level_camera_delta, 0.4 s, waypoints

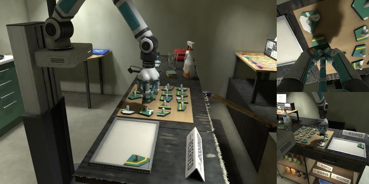R 50 407 951, 0 100 1, 98 0 19, 8, tips 0 -11 146, 11 -4 146, 8 10 146, -7 10 146, -11 -4 146. Base. Camera 505, 0 38 93, 100 0 0

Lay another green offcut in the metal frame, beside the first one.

R489500398499448500492t500508495i488504493m493491494r507490493l512504492
